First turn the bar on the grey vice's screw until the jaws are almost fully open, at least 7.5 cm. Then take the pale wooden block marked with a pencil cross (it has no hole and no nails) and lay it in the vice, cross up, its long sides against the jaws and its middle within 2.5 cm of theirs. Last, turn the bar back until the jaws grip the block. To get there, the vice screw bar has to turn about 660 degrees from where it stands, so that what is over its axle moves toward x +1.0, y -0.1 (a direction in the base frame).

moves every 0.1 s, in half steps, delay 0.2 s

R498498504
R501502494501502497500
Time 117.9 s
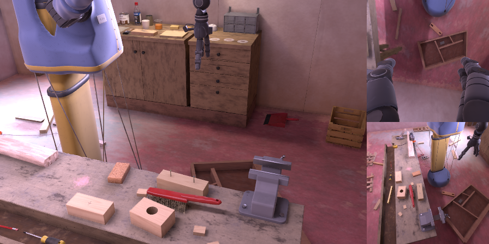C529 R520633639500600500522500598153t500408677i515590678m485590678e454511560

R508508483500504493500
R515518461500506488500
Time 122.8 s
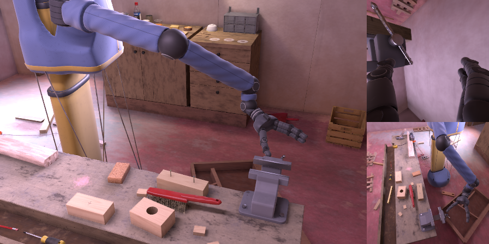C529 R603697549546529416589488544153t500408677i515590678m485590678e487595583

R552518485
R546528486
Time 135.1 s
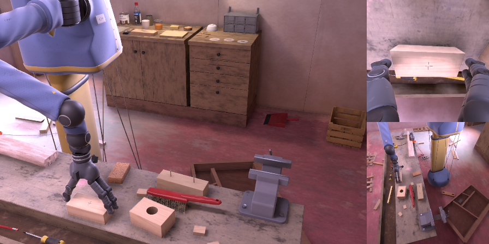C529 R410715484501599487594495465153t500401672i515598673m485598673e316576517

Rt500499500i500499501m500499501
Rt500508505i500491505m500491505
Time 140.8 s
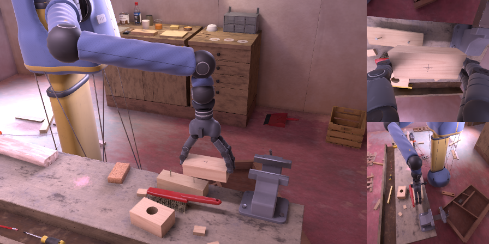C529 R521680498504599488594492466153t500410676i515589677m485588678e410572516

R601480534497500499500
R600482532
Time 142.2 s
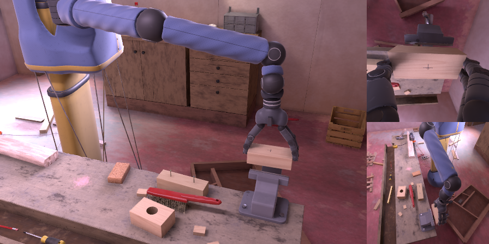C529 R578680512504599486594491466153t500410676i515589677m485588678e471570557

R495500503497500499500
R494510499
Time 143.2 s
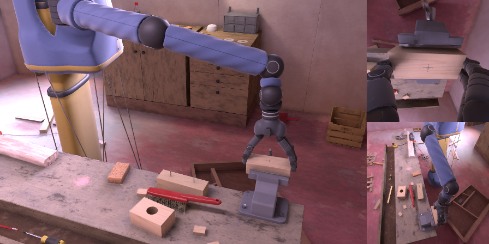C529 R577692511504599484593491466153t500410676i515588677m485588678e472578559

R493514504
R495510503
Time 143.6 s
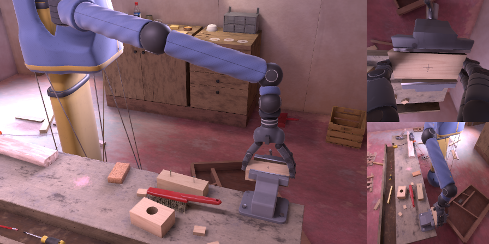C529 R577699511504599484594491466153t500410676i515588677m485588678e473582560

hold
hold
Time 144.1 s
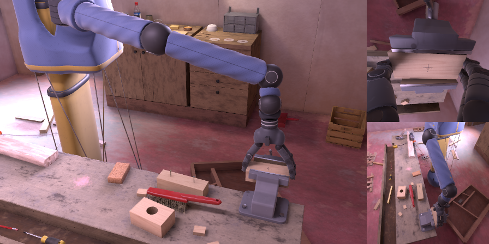C529 R577700511504599484594491466153t500410676i515589677m485588678e474583561

Rt500498500i500503500m500503500
R496498505t500498499i500502499m500503499
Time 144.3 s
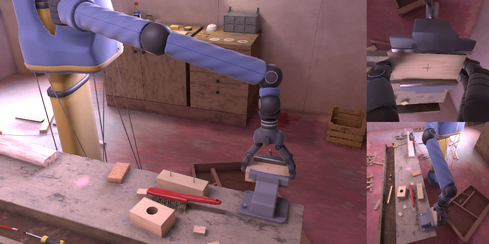C529 R577700511504599484593491466153t500408676i515590677m485590677e474583561

Rt500494497i500507497m500507497
Rt500494496i500507496
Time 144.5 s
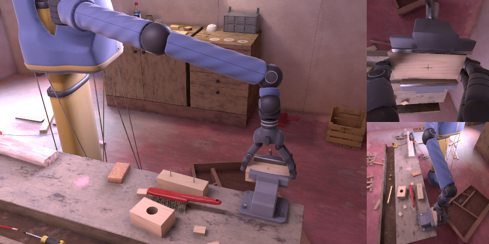C529 R577700511504599484594491466153t500406675i515592677m485592677e474583561

Rt500496498
Ri500501499m500501499
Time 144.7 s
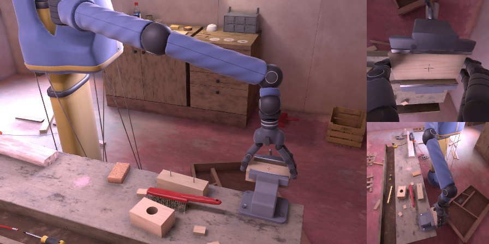C529 R578700511504599484594491466153t500402673i515597675m485596675e474583561

Rt500501501
hold
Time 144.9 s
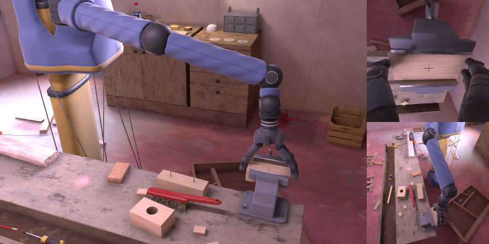C529 R578700511504599484594491466153t500400672i515599673m485598674e474583561

Ri500499501
R493488504t500498499i500501500m500502499
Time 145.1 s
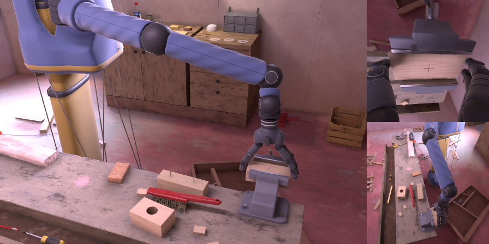C529 R577700511504599484593491466153t500401673i515598673m485597674e474583561

R496472505
R503446512494498499500t500506503i500495503m500496503
R515420523488494496500t500507504i500494504m500495503e502452496
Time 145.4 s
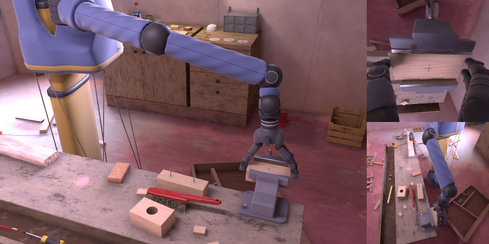C529 R577700511504599484594491466153t500401673i515598674m485597674e474583561

R529412536482490495500i500494503m500494503e506446506
R546422549474486493500t500503502i500495503m500495503e519454521
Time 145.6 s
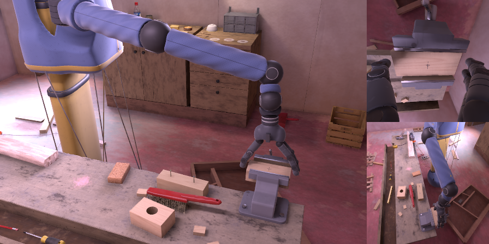C529 R579693512505598481594489467153t500402674i515597675m485597675e471575557

R556444556470482494500t500501500i500495502m500496502
R559460557468482492500t500511503i500489504m500489504
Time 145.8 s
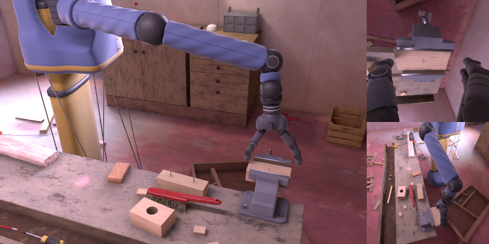C529 R582685515507597477595486471153t500406676i515594677m485594676e471571557

R558476555468482492500t500502500i500496501m500496501
R556482552467482490500t500499500i500502499m500501499
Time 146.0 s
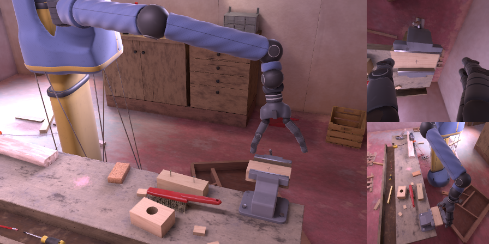C529 R588679520512594467596481479153t500407676i515591678m485592678e473567560

R555488555467482490500
R553492556467482490500m500504499
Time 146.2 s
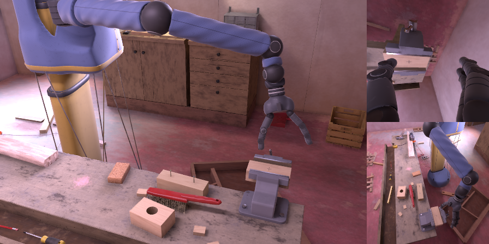C529 R597676527518587455596475490151t500412678i515585680m485586680e477565565

R555496557467482490500e532530553
R551502555466482491500e536540555
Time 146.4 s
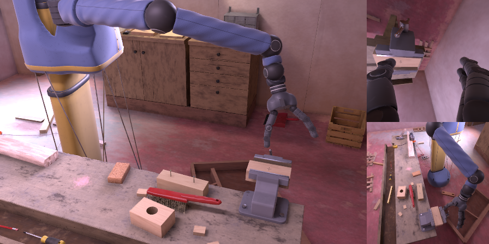C529 R601675530522582448596472497153t500409677i515589679m485589678e479565568

R548508555465484490500e535548556
R548514555465486490500e537560560
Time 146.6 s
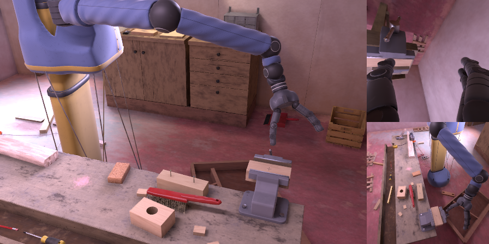C529 R609675537530573439595469510153t500408677i515590678m485591678e484568575

R540526553466488491500e536566570
R532542553464490493500e534584573
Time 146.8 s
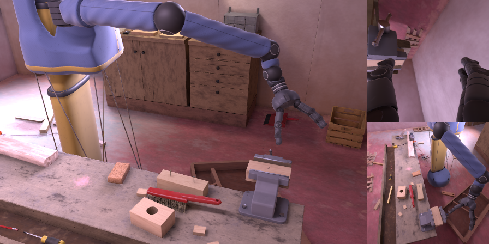C529 R614676542535566433593468518153t500408677i515590678m485591678e486570578

R521556546464494493500e528602579
R506576539464498493500e523616586
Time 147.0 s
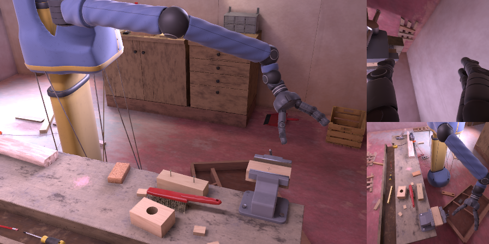C529 R619678547540556427591469526153t500408677i515590678m485591678e490576585

R494570516470498494500e508612564
R481560486475500495500e494590528
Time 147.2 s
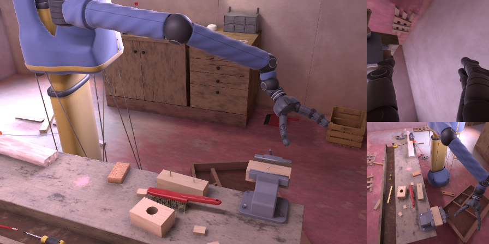C529 R622684552543546422590470532153t500408677i515590678m485591678e493585592

R476534460485500495500e489556502
R478516459493500497500e491528494
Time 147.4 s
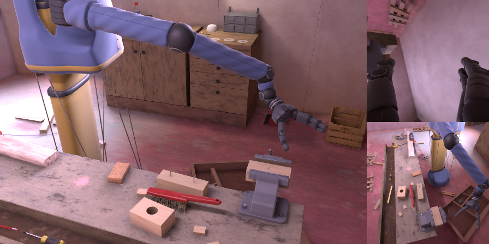C529 R622692555544535417589473536153t500408677i515590678m485591678e494596599

R484502472e495514496
R492498491
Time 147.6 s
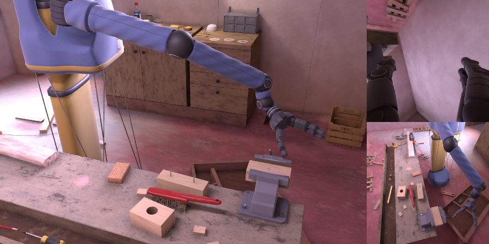C529 R620697550544530415589474537153t500408677i515590678m485591678e493601598

R497496502
hold
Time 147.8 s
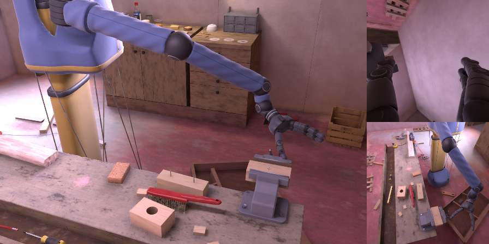C529 R618697546544529415589473537153t500408677i515590678m485591678e492601596

hold
hold
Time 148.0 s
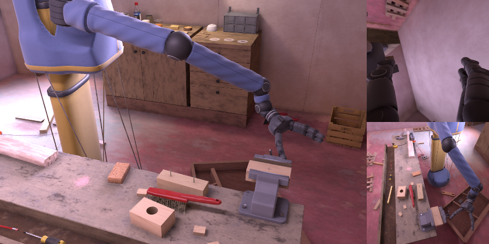C529 R618698547544529415589473537153t500408677i515590678m485591678e492601596

hold
R496494501
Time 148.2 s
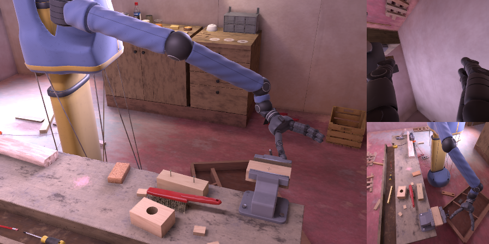C529 R618698546544529415589473537153t500408677i515590678m485591678e492601596

hold
hold
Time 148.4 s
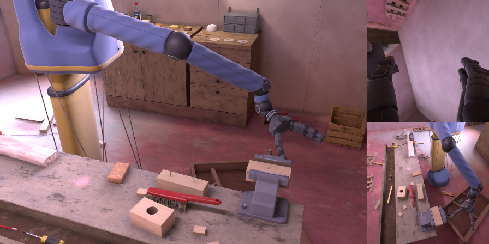C529 R618698546544529415589473537153t500408677i515590678m485591678e492601596

R497496502
hold
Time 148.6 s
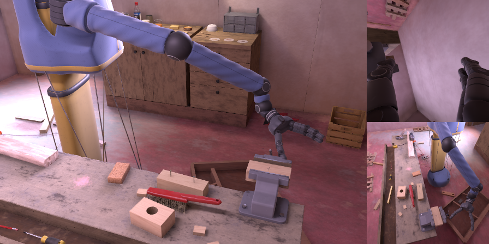C529 R618697546544529415589473537153t500408677i515590678m485591678e492601596

R496494501
R488488496497498499500
R477482491
R462478496
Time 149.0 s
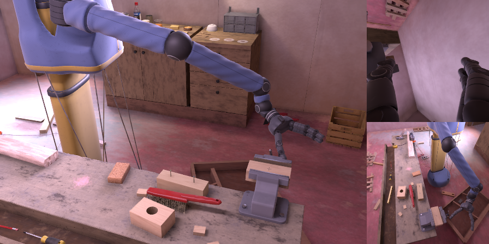C529 R618697546544529415589473537153t500408677i515590678m485591678e492601595

R451476509
R443482519e486488468
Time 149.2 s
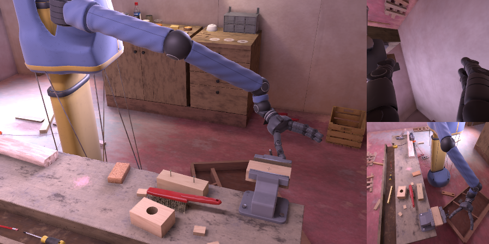C529 R616696545545528415588474539153t500408677i515590678m485591678e491599592

R439496523e488498474
R436516523t500496498e487516480
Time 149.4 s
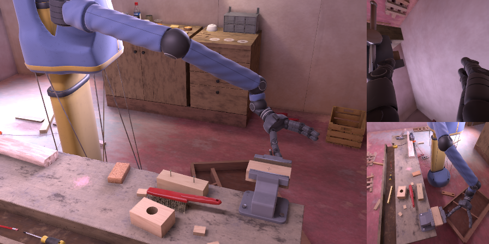C529 R611694545546528415588473539153t500408677i515590678m485591678e489595586

R437530517t500495498e487528484
R447546514t500493497e493538500
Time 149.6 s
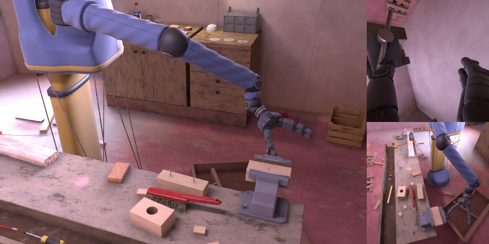C529 R605693548546528416588473539153t500412678i515590678m485591678e487594582

R460558512t500492496
R477564508t500492496
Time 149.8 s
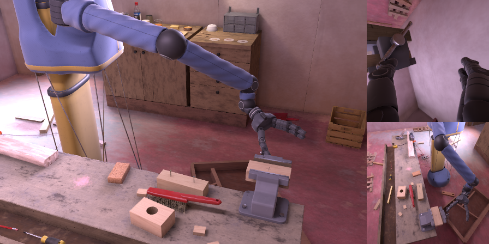C529 R599696550546528416588473539153t500413679i515590678m485591678e485595579

R493570504
R509568499
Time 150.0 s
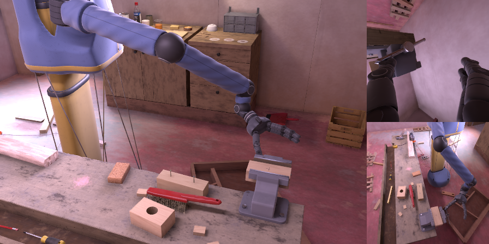C529 R595702551546528415588474539153t500409677i515590678m485591678e484599579

R523564495e515550555
R538552489
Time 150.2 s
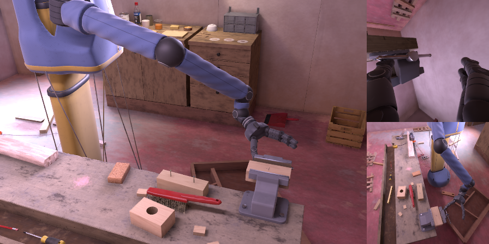C529 R594709550545527415589474539153t500406675i515590678m485591678e484604582

R550538489t500502502
R555520485t500505503e505548547
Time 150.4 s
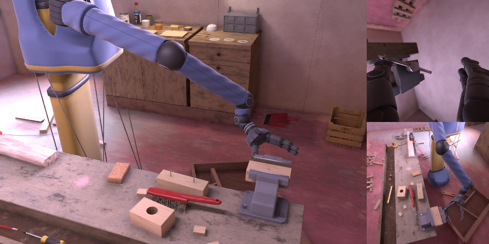C529 R596716549545527415589475539153t500403674i515590678m485591678e486609587

R558508483t500508504
R559488480t500511505
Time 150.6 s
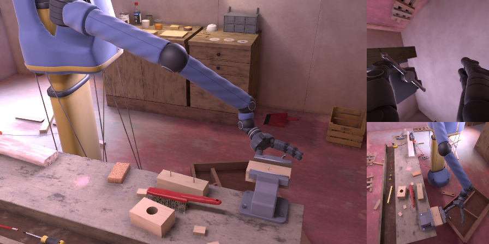C529 R602721547544527415589475538153t500400672i515590678m485591678e487614593

R558472483t500513506
R552454485t500514506
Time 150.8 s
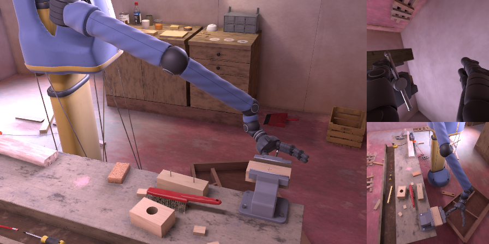C529 R608723545544528414589475537153t500399672i515590678m485591678e488618598

R546440489t500514506
R531428492t500515506
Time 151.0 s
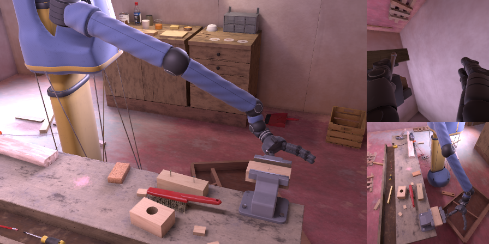C529 R614721543544528415589474537153t500401673i515590678m485591678e489620602

R516420495t500513505e503460472
R496420498
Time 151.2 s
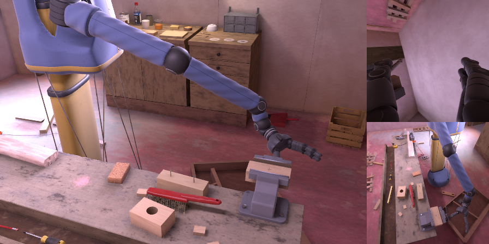C529 R619716541544528415589473537153t500405675i515590678m485591678e490619604

R479426502t500503501
R466436506t500498500
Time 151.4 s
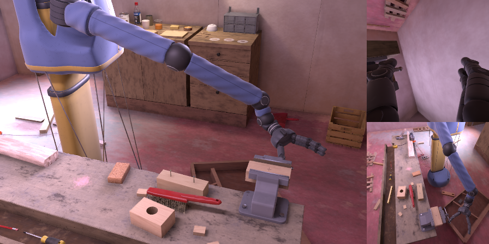C529 R621709541545528415588472538153t500414679i515590678m485591678e490613601

R454446511t500495499
R445458515t500492498
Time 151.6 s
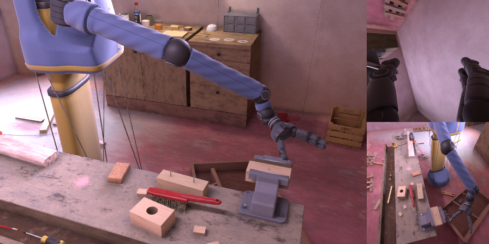C529 R619700542545528415588472538149t500419680i515590678m485591678e489603590

R437472517t500490496e484480461
R431488519t500489495
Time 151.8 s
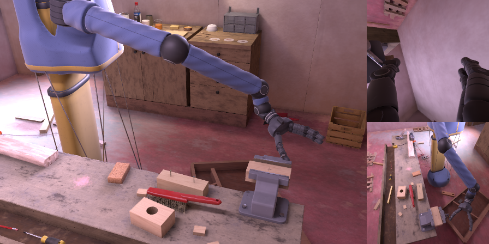C529 R616696543546528415588472538150t500419681i515590678m485591678e487601586

R432506521t500488495
R434524517t500487495
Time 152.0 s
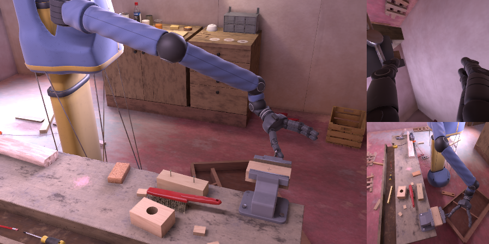C529 R610693545546528416588472539151t500417681i515590678m485591678e485597580

R441538515t500488495
R454552514t500489495e496538508
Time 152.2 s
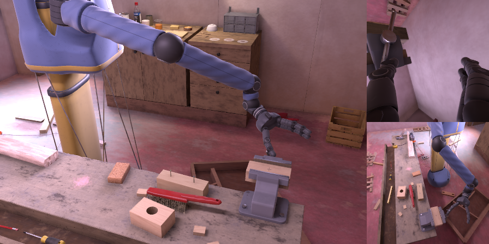C529 R603694547546528416588472539153t500414679i515590678m485591678e482598576

R469562511e503542522
R486568507e509542532
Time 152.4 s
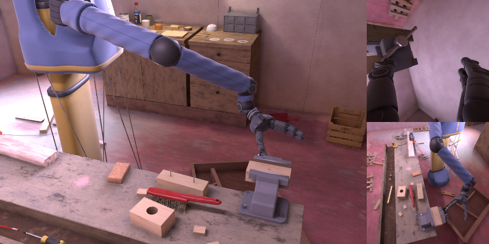C529 R597697549546528416588473539153t500409677i515590678m485591678e480601573

R498570501e512542540
R515564497t500498499e516540549
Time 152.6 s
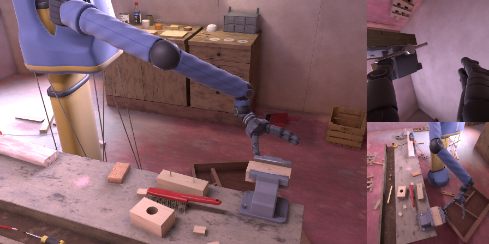C529 R594706549545528415588474539153t500405675i515590678m485591678e480606576

R527554494t500501500e519536554
R531540492t500504501
